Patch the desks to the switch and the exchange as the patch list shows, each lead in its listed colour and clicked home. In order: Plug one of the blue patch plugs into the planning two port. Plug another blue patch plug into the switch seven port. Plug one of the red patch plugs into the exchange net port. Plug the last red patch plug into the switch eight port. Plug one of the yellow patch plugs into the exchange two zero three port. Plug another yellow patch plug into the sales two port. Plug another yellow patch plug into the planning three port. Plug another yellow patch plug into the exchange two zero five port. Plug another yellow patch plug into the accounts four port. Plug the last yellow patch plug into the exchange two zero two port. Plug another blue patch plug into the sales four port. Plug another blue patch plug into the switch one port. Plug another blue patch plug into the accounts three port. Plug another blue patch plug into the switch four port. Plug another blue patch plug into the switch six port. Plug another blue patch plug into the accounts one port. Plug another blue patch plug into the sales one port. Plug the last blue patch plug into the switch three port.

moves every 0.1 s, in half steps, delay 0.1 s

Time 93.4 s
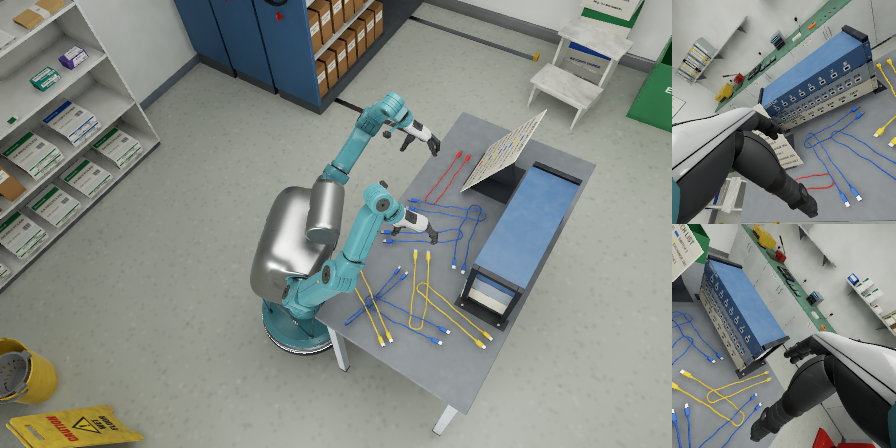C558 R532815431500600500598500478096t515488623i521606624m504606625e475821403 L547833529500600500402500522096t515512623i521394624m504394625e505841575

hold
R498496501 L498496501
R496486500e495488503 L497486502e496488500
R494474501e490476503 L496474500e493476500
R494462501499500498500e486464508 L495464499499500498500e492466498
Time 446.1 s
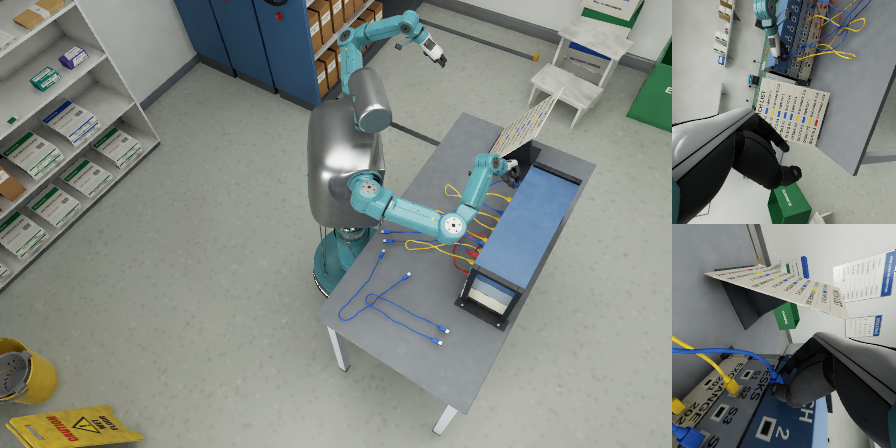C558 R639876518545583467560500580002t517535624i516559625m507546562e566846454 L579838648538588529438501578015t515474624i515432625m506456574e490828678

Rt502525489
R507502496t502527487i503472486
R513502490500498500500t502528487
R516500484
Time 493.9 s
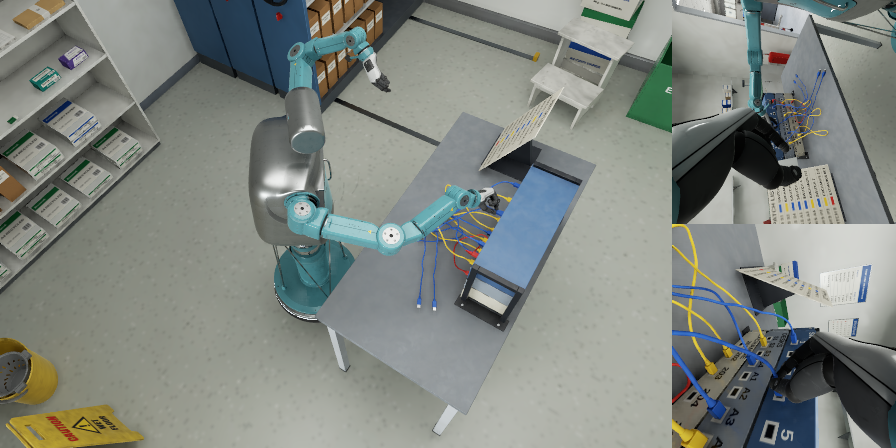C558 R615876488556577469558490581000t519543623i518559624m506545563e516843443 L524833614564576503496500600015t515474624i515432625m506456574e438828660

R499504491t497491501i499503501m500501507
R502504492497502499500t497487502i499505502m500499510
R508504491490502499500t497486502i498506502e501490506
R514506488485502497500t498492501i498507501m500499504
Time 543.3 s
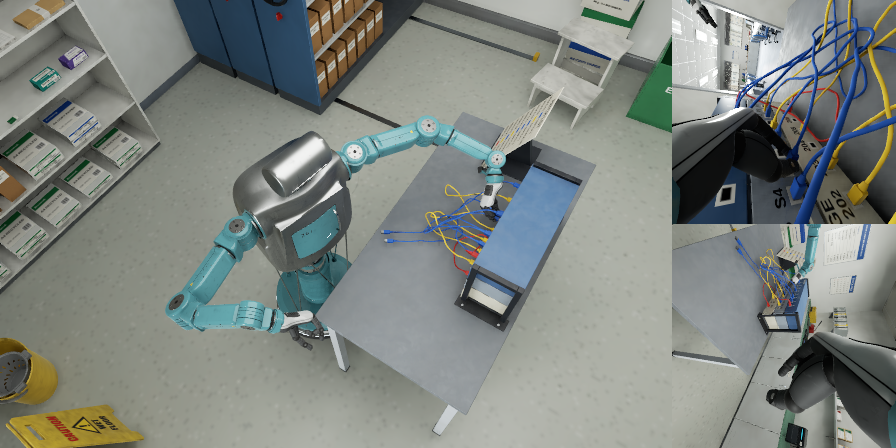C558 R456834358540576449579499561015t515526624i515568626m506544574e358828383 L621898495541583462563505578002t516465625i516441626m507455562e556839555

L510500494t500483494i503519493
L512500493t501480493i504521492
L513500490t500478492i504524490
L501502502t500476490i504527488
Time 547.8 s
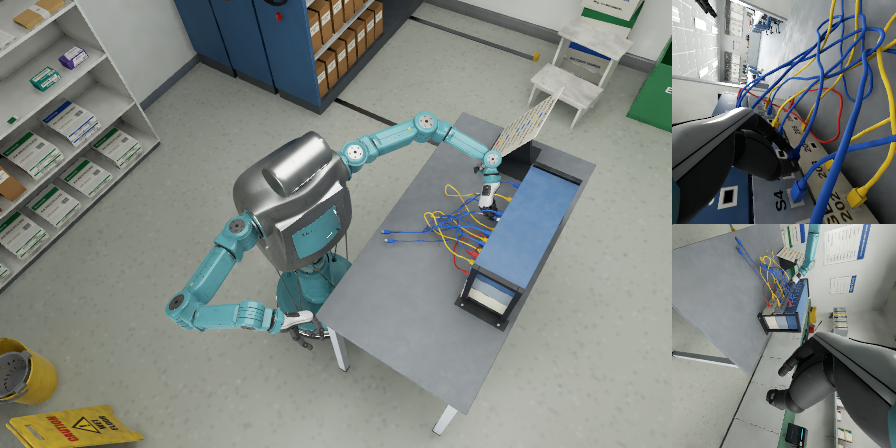C558 R456834358540576449579499561015t515526624i515568626m506544574e358828383 L619897495544583464557505582002t515465625i518441627m507455562e554837560

Li501519493
hold
hold
L492480507
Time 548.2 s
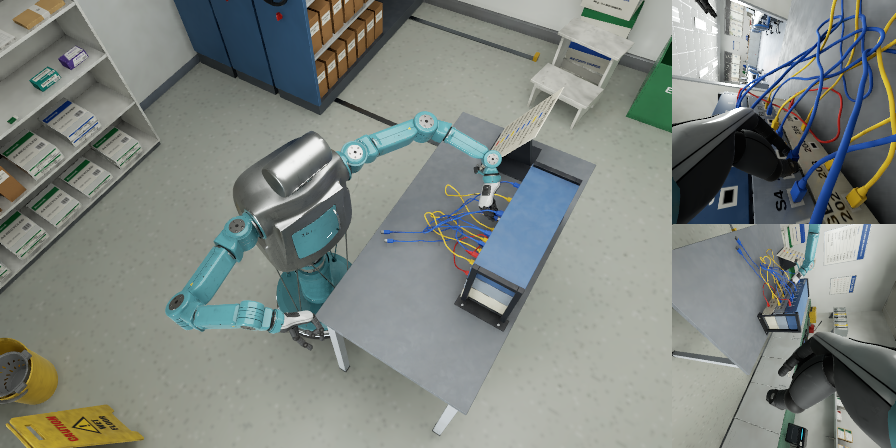C558 R456834358540576449579499561015t515526624i515568626m506544574e358828383 L619897495544583464557505582002t515465625i516441627m507455562e554837560

L484460512
L475442517
L472430519
L466420522
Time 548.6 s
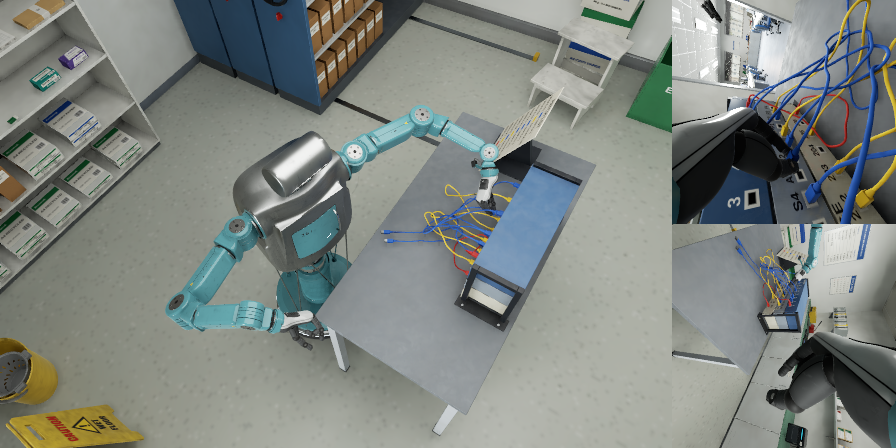C558 R456834358540576449579499561015t515526624i515568626m506544574e358828383 L615885498544583465557505582002t515466625i516441627m507455562e550833567

L462412522
L456408520500502500500t502480493i503521492
L451406519500504500500t502477491i504524490
L447408516t503474490i505527489
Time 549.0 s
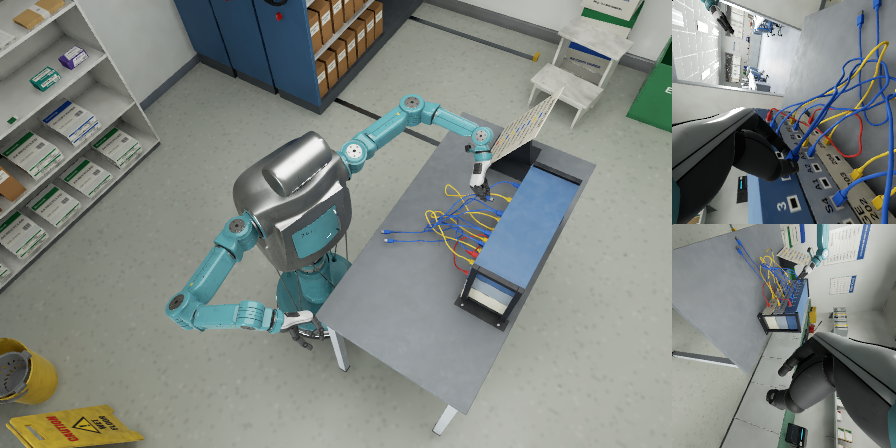C558 R456834358540576449579499561015t515526624i515568626m506544574e358828383 L605866503544582464558504581002t515465625i515441627m507455562e542828577

L442410512501506502500t503472489i505529487
L433418504499508503500t504470487i506532485
L424430493499510503500t504468486i506533484e477498520
L418460473499512503500
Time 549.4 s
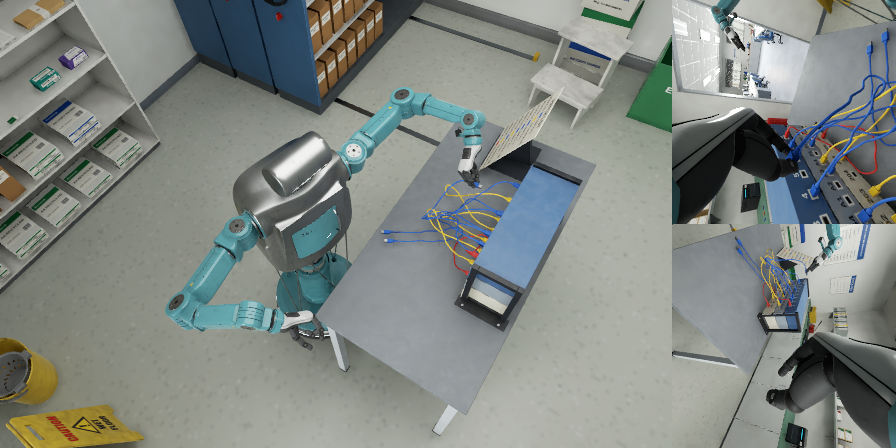C558 R456834358540576449579499561015t515526624i515568626m506544574e358828383 L591849504542583462562505578002t514465625i516442627m507455562e536826582

L413490458499512503500
L416520447498514504500
L422540441498516504500
L431556440499514503500
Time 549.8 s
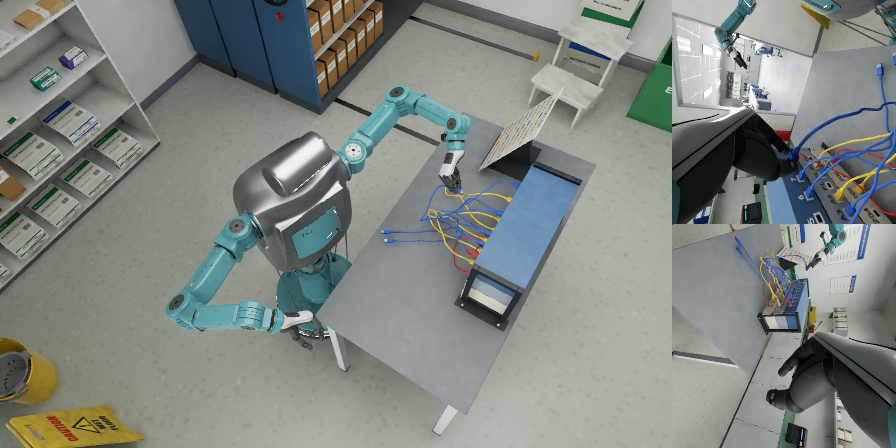C558 R455834358540576449579499561015t515526624i515568626m506544574e358828383 L573851493537583458569506572002t514465625i516442627m507455562e534825584

L438566441499514503500
L447574443498512501500
L454580444498512501500
L460586447499510503500
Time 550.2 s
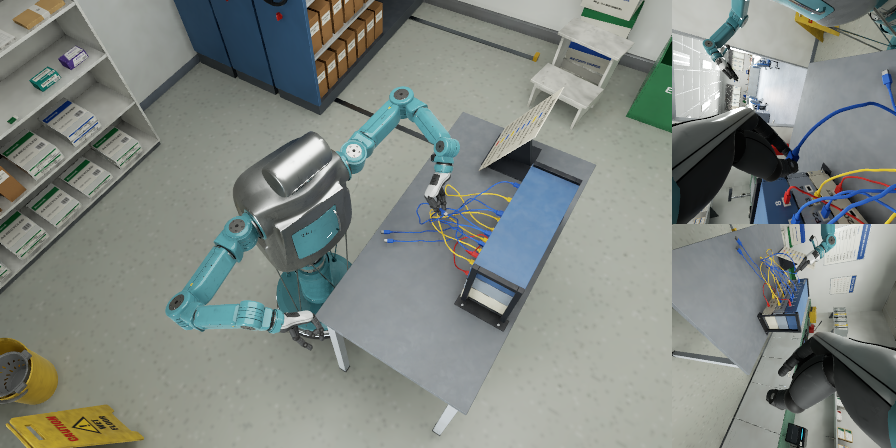C558 R455834358540576449579499561015t515526624i515568626m506544574e358828383 L561866481532583455575507566002t514465625i516442627m507455562e538826581

L468590452499510503500
L475596457498508501500
L481600463498506501500
L488602468500506500500
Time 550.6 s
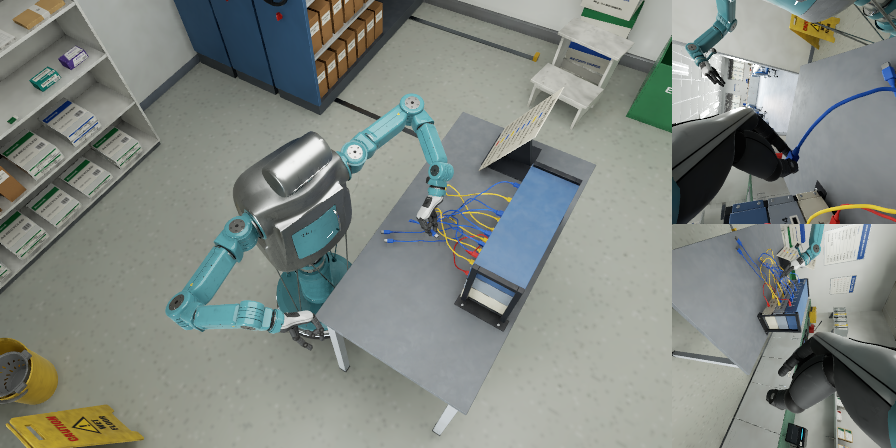C558 R456834358540576449579499561015t515526624i515568626m506544574e358828383 L555887471528583453579509561002t514465625i516442627m507455562e545830573

L495602471500506500500
L499600475500504500500
L502596480500502500500
L504586486
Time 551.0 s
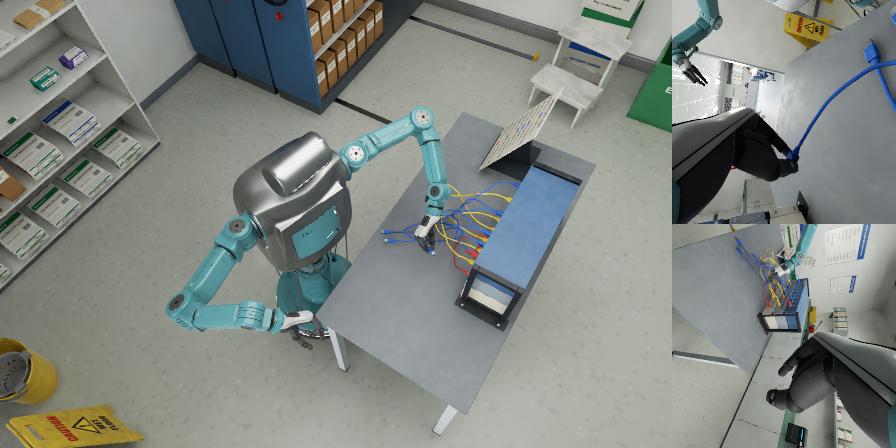C558 R456834358540576449579499561015t515526624i515568626m506544574e358828383 L555908465526584452580509559002t514465625i516442627m507455562e552837564

L506576490
L507566492
L508556493t505471488i506530486
L506546494t504474490i505527488e508520477
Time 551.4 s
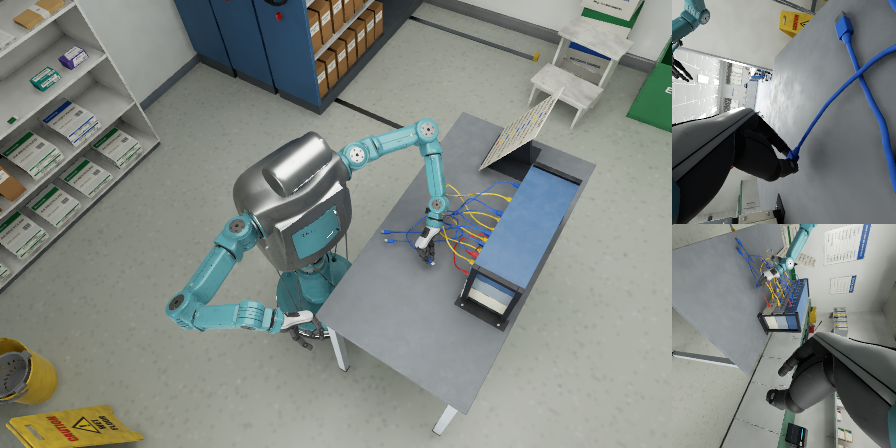C558 R456834358540576449579499561015t515526624i515568626m506544574e358828383 L556923463526584452581509559002t514465625i516442627m507455562e554844557

L507536496t503482494i503520493e507512480
L505520497t503484495i503518494e503508489
hold
Lt503482494i504520492
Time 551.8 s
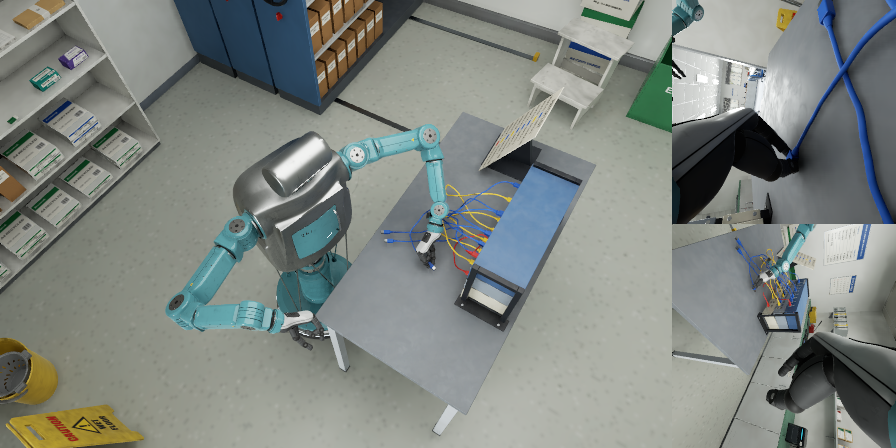C558 R455834358540576449579499561015t515526624i515568626m506544574e358827383 L557927463526583452581509559002t514465625i515441627m507455562e555846555

Lt503479493i504523491
Lt503483494i503519493
Lt501494498i500506498
Lt500501500i498499500
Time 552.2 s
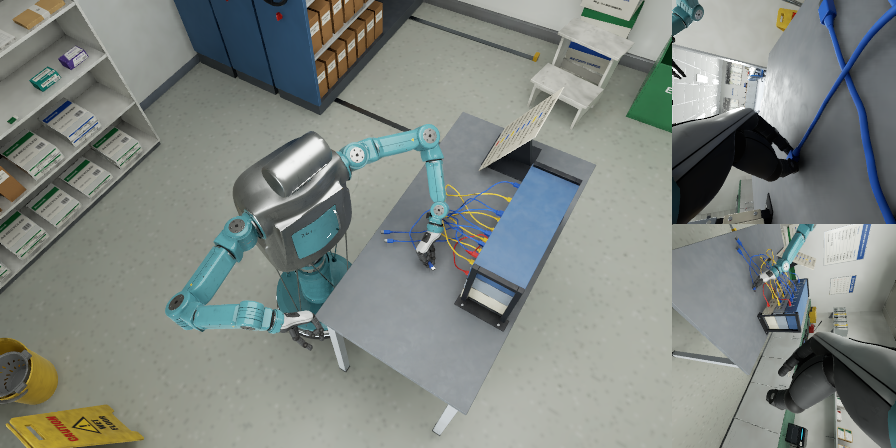C558 R455834358540576449579499561015t515526624i515568626m506544574e358828383 L557927463526583452580509559003t514466625i517441627m507455562e555846555

Lt500501500i499498500
Lt500502500i499498500
Lt501502500i499498500
Lt501506500i498495499m500500502
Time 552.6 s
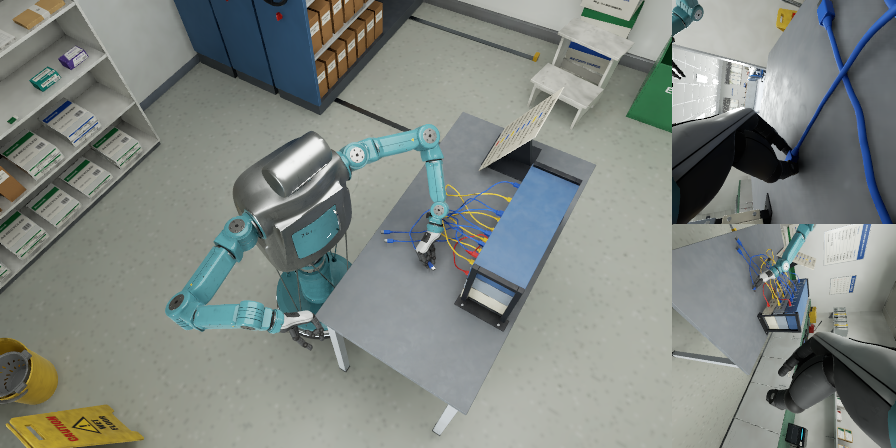C558 R455834358540576449579499561015t515526624i515568626m506544574e358828383 L557928463526583452581508559006t513467625i516438627m507455562e555846555

Lt502511499i498491498m500503504
Lt502512499i499494498m500501505
Lt503510499i500497499m500501508
Lt502507500
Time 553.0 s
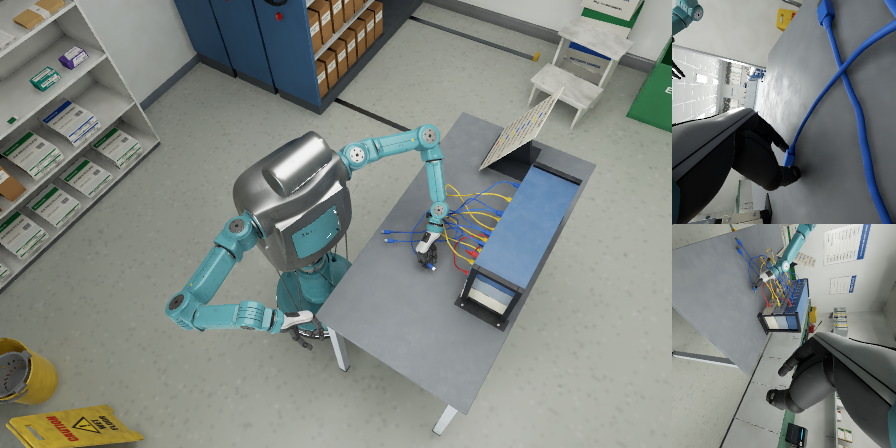C558 R455834358540576449579499561015t515526624i515568626m506544574e358828383 L557928463526583452581508559017t514476624i515431625m507457568e555846555

Lt502505500i500501500
Lt502503501m499500502
Lt503502501i500501500m499500502
L500498500t503501501m500500502
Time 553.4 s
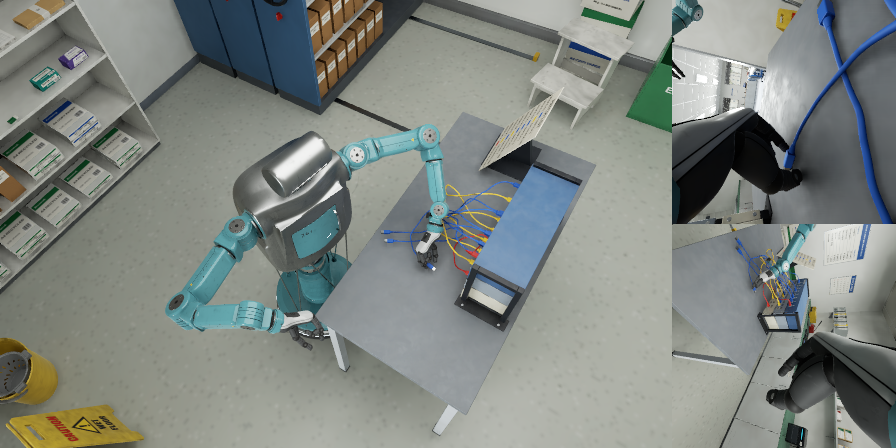C558 R455834358540576449579499561015t515526624i515568626m506544574e358828383 L557927463527583452581508559019t514478624i515432625m506457572e555846555

L500476500t503500501m500500502
L500450500t502499501
L500440500t499496500
L499448498t498495500
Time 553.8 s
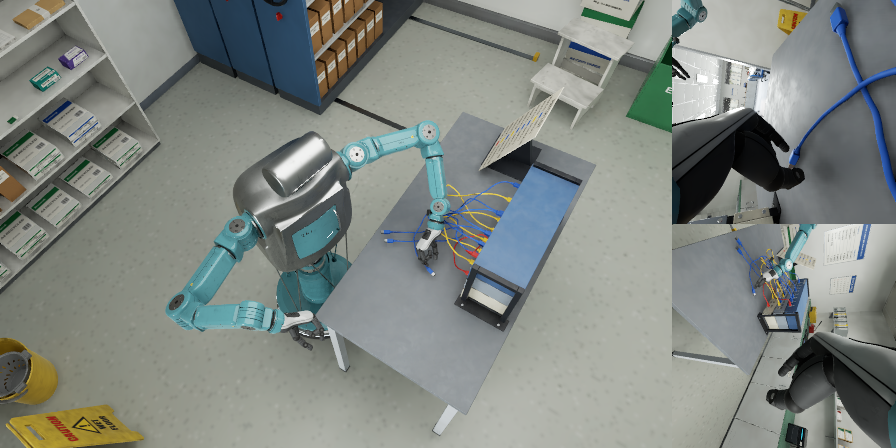C558 R456834358540576449579499561015t515526624i515568626m506544574e358828383 L557919463527583452580508559018t517478625i515432625m506457574e555842558

L499468498
hold
hold
hold
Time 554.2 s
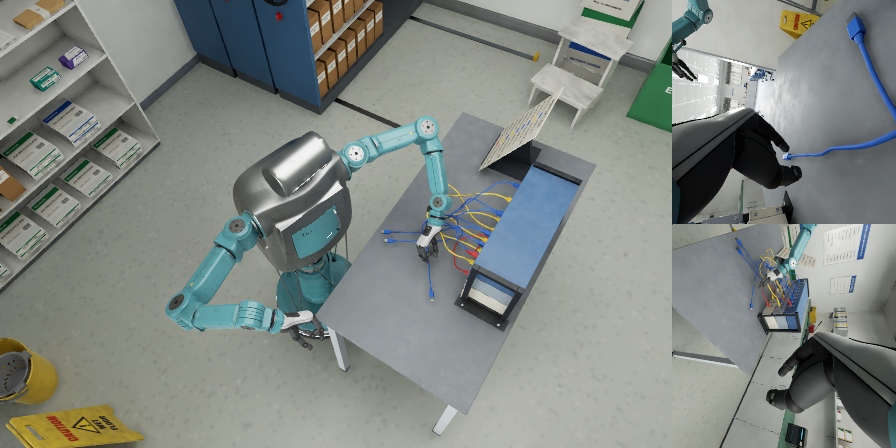C558 R456834358540576449579499561015t515526624i515568626m506544574e358828383 L557915463526584452580508559014t515474625i515432625m506457574e554841559

hold
L498470501
L497440502
L495416503
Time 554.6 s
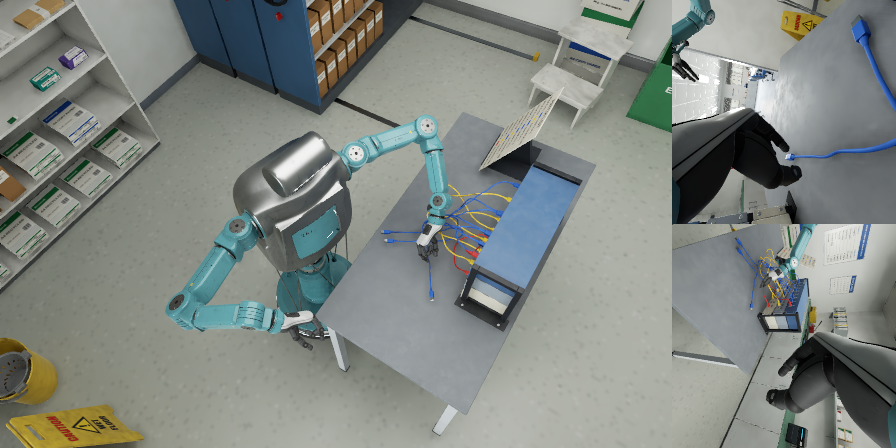C558 R456834358540576449579499561015t515526624i515568626m506544574e358828383 L557909463526583452580508559014t515474625i515432625m506457574e553838561

L495406503
L495398503
L494392501
L494388501
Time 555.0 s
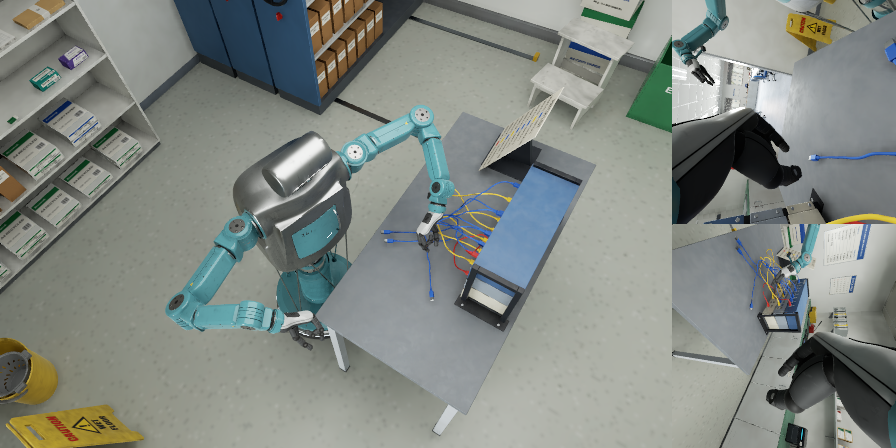C558 R456834358540576449579499561015t515526624i515568626m506544574e358828383 L555888464527583452580508559014t515474625i515432625m506457574e550833567

L494390501
L493390500500502500500
L492390498498504501500
L494390497497504499500
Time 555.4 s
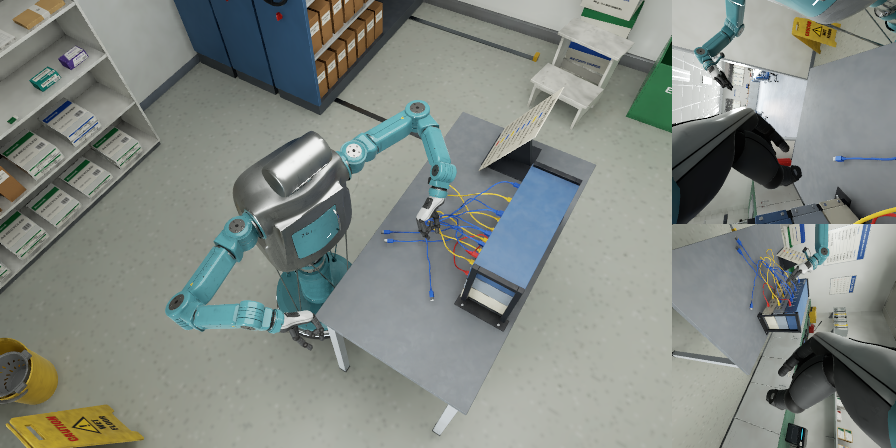C558 R456834358540576449579499561015t515526624i515568626m506544574e358828383 L554864464526583451581508558014t515474625i515432625m506457574e549831568

L493390495497506499500
L490390490496510498500
L489396485495514496500
L485422474492520493500e526488453
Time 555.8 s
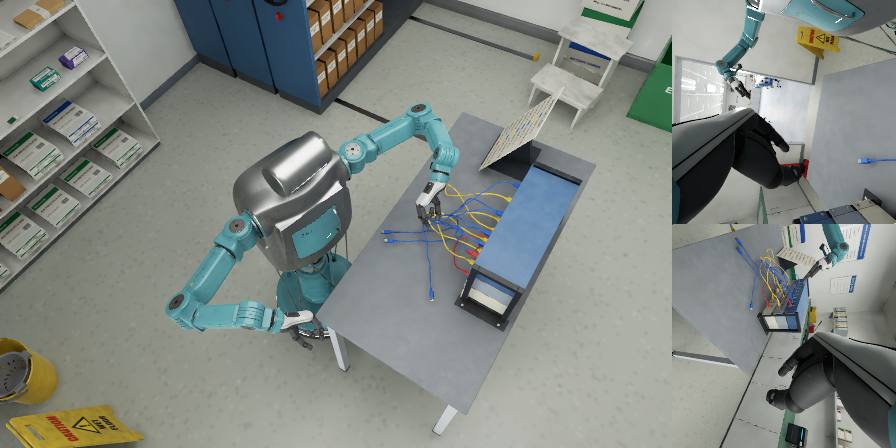C558 R456834358540576449579499561015t515526624i515568626m506544574e358828383 L552841462524581447585508552014t515474625i515432625m506457574e553829562

L483456462488528491500e524490454
L485496453487532489500e521496460
L490528450485534490500
L495556447483534491500
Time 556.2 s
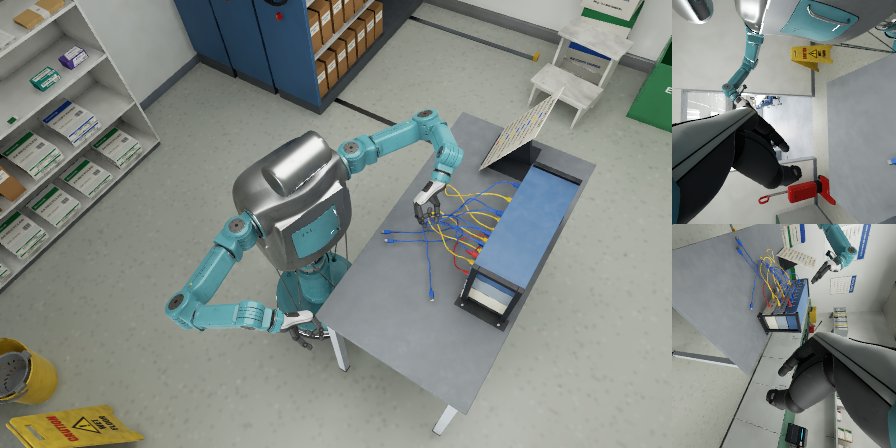C558 R455834358540576449579499561015t515526624i515568626m506544574e358828383 L548837452517575435595506531014t515474624i515432625m506457574e557829553

L496576449483532491500
L499592454486528492500
L505602460489522493500
L509608467491518496500
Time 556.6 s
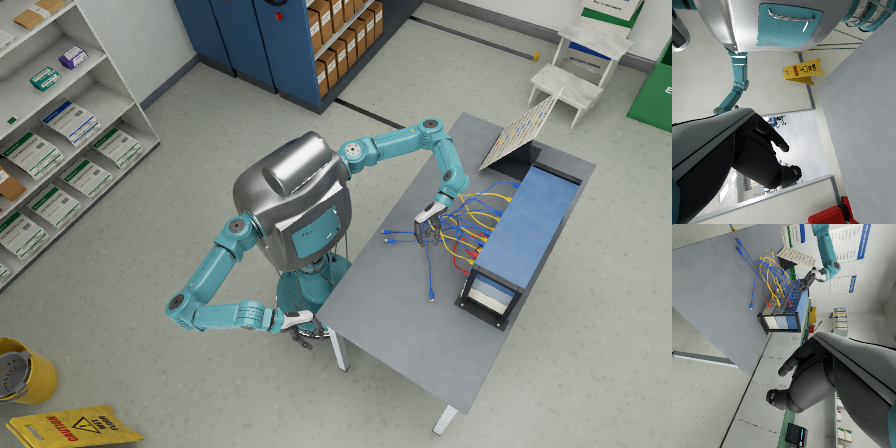C558 R456834358540576449579499561015t515526624i515568626m506544574e358827383 L548856442506567426599502510014t515474624i515432625m506457574e560835546

L511608475494514497500
L511608480495510496500e502530480
L512610481496508498500
L513610483496506498500
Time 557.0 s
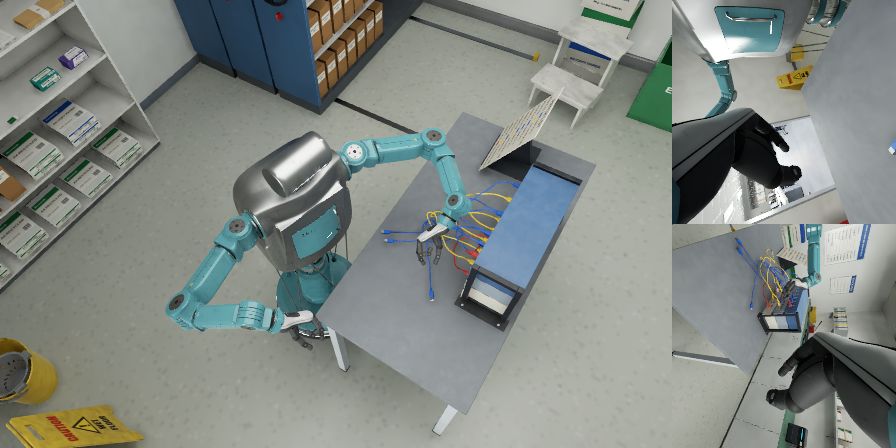C558 R455834358540576449579499561015t515526624i515568626m506544574e358828383 L550879437500564423600501501014t515474625i515432625m506457574e560842540

L514610485497504499500
L515604487
L514598488
L510590490e493534472
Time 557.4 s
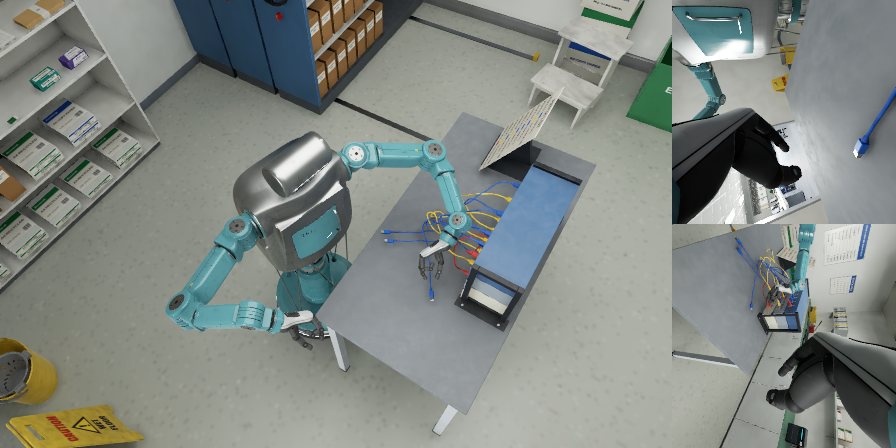C558 R456834358540576449579499561015t515526624i515568626m506544574e358828383 L553901434499562422600501499014t515474625i515432625m506457574e559853534

L511580491e491536473
L510568494501500497500e489540476
L507558496e486542483
L505534497
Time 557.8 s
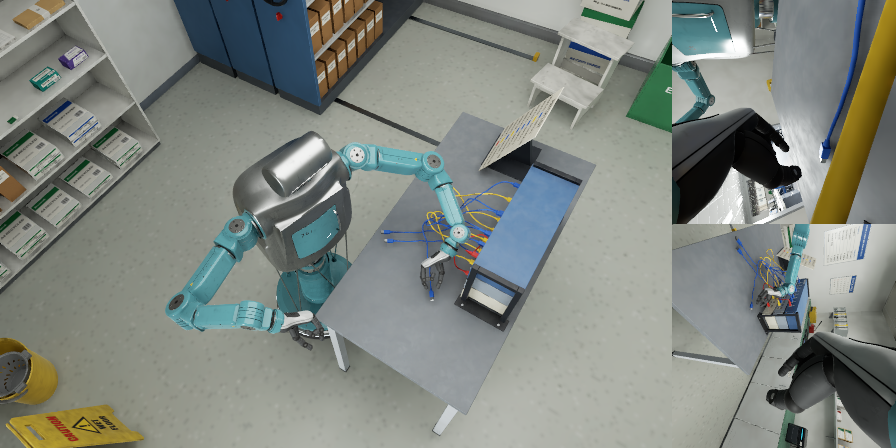C558 R456834358540576449579499561015t515526624i515568626m506544574e358827383 L555916432499563422600500499014t515474625i515432625m506457574e557861529

hold
hold
hold
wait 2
L501498497
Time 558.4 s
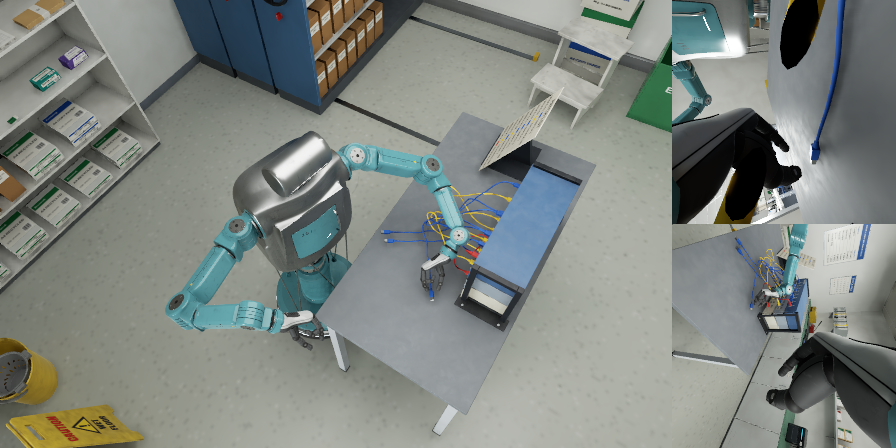C558 R456834358540576449579499561015t515526624i515568626m506544574e358827383 L555918432499563422600500499014t515474624i515432625m506457574e556862529

hold
hold
hold
L497512499497498490500
L495524499494494481500
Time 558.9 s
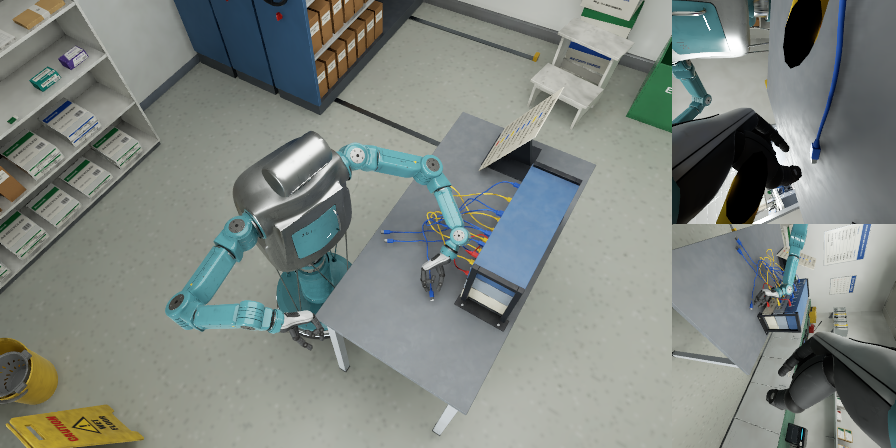C558 R456834358540576449579499561015t515526624i515568626m506544574e358827383 L555918432500563422600499499014t515474624i515432625m506457574e556862529

L495530499493494479500
L496528500496496484500
L497526499497498490500
L497524499
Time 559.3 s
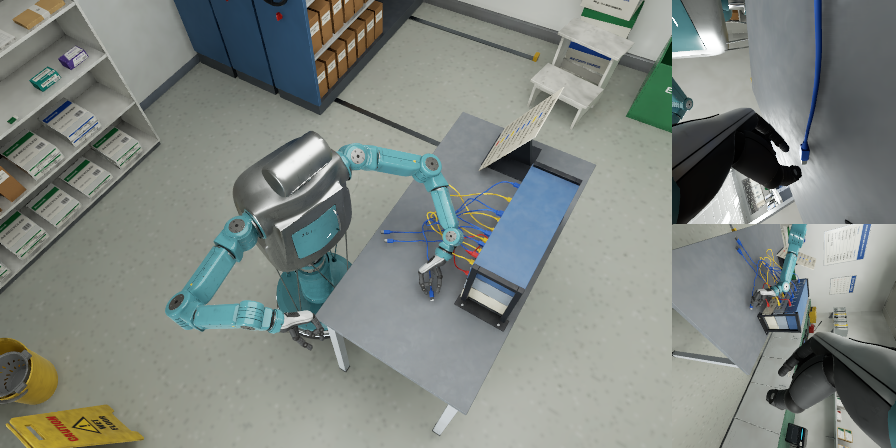C558 R456834358540576449579499561015t515526624i515568626m506544574e358827383 L555923431511559420599486503014t515474625i515432625m506457574e555864532

L500522500
L500518500
L497512499
hold
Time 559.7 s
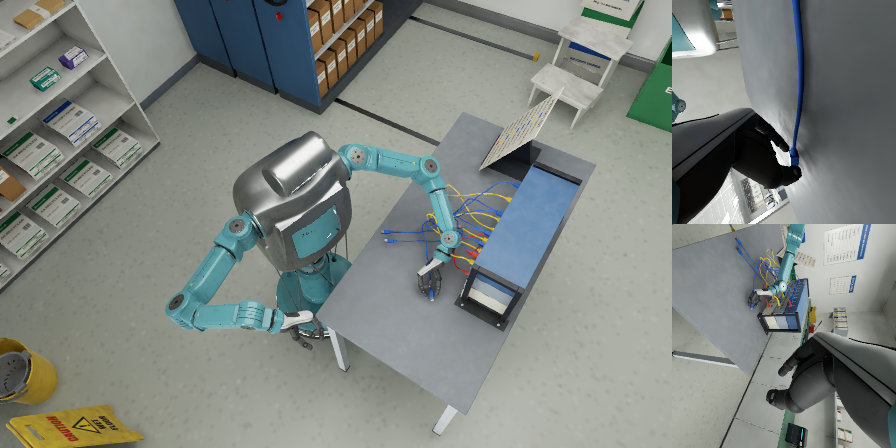C558 R456834358540576449579499561015t515526624i515568626m506544574e358827383 L554928431511558419599485503014t515474625i515432625m506457574e554866531

hold
hold
hold
Lt500496500i500504500
Lt500495500
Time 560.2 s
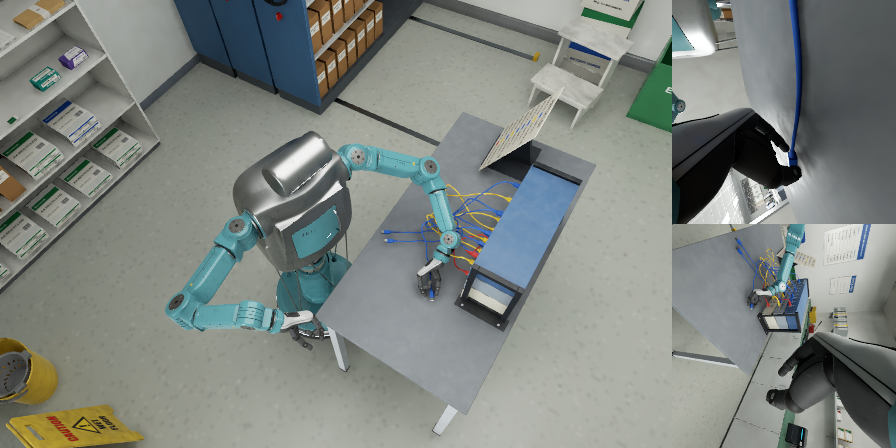C558 R456834358540576449579499561015t515526624i515568626m506544574e358827383 L554928431511558419599485503013t515473625i515433625m506457574e554866531

L502502499t500495500i500505500
Lt500495500i500505500
Lt500495500i501505500
Lt500495500i501506500
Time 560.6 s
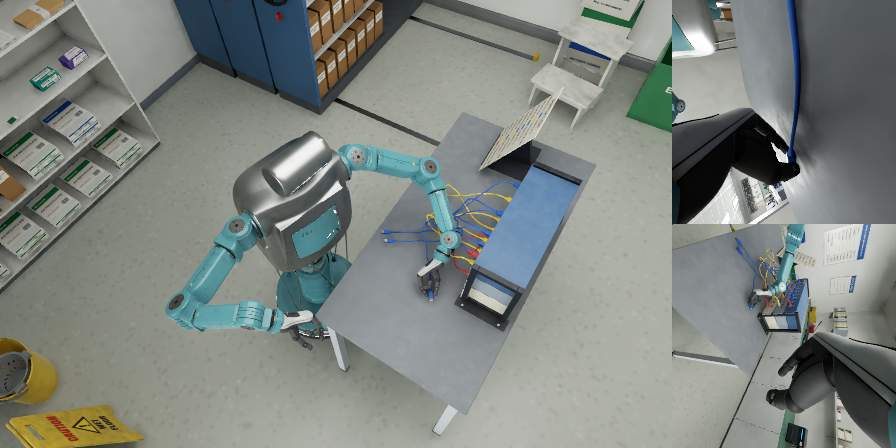C558 R455834358540576449579499561015t515526624i515568626m506544574e358827383 L554928431511558419599485503005t515467625i515438626m506457574e554866530

Lt500495500i501506500
Lt500492497i501508497
Lt502482493i503518493m500500497
Lt503476489i505524489
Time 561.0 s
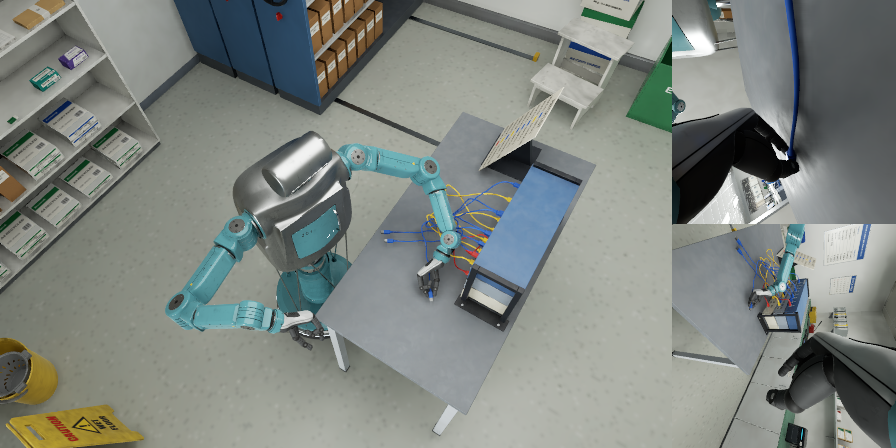C558 R456834358540576449579499561015t515526624i515568626m506544574e358827383 L555928431511558419599485503002t515465624i516440625m506457574e554866530

Lt502482493i503518493m500500497
Lt501489496i502512496m500500497
L500502500m500500497
Lm500500497
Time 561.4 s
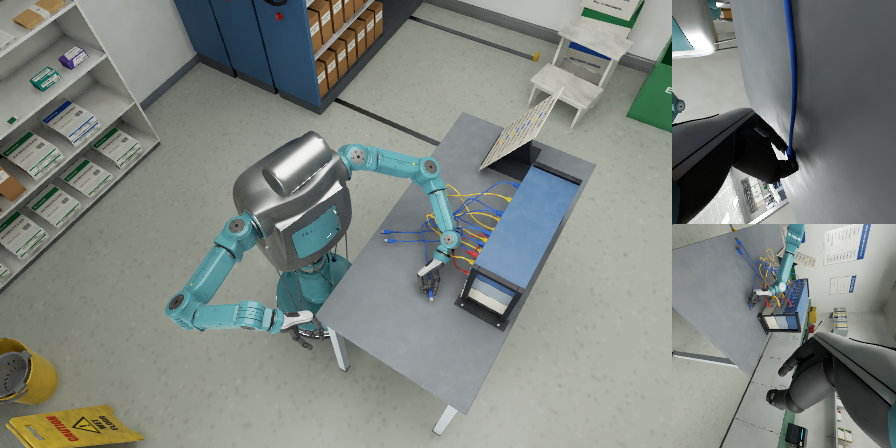C558 R456834358540576449579499561015t515526624i515568626m506544574e358827383 L555928431511558419599485503002t515465624i516440625m506456570e554866530

Lt501487496i502513495m500500497
Lt502484495i503516494m500500497
Lt502481493i504519492m500500497
Lt502478491i504521491m500500497
Lt502476490i504524489m500500497
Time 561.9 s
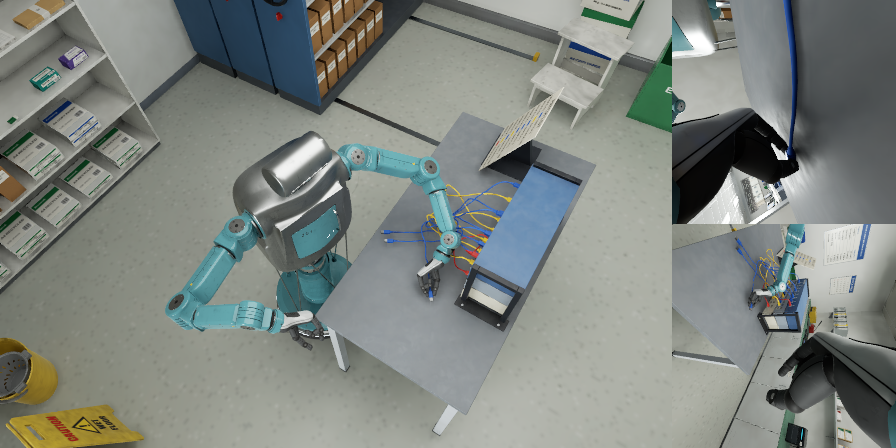C558 R455834358540576449579499561015t515526624i515568626m506544574e358827383 L554928431511558419599485503001t516465624i517441625m506456565e554866530

Lt503474489i504526488m500499498
Li504526488m500499498
L501494502
L501476502
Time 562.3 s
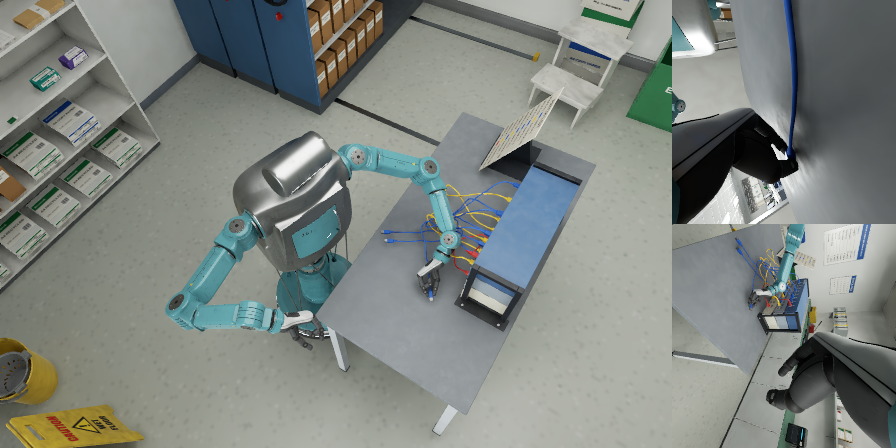C558 R456834358540576449579499561015t515526624i515568626m506544574e358827383 L554928431511558419599485503001t515465624i516441625m506455563e554866531

L501454502t503479491i504521491e513470511
L497436502501500502500t502486495i503514495m500499499
L492424507t502489496i502511496
L487412510502502503500
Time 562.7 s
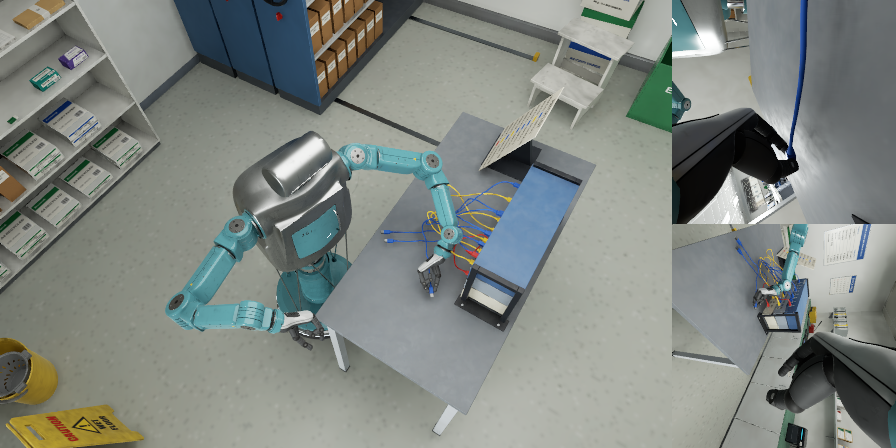C558 R456834358540576449579499561015t515526624i515568626m506544574e358827383 L554915432511559420599486503002t516465624i517440625m506455562e557859534

L480402514501502506500i501512496
L476400518501502506500t501486496i502515495m500501501
L477398520502502508500t501483494i503518493e507452528
L483396514502502508500t502480493i504520492e506456519
